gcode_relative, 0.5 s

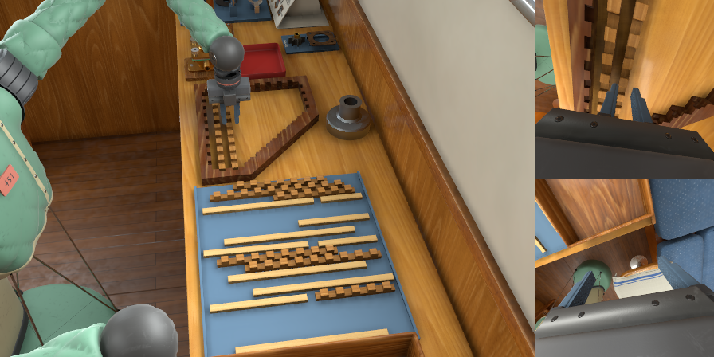R 567 -609 1075, 0 0 -100, 0 -100 0, 110. L 632 297 891, 0 0 -100, 99 10 0, 23. Base. Camera 706 -942 1871, 2 71 -70, 100 -2 0

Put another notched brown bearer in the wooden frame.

T1 G91 G1 X0.6 Y-0.8 Z-0.7
T2 G91 G1 X50.7 Y-97.5 Z17.0 A0.0 B0.2 C-13.5 S23.2
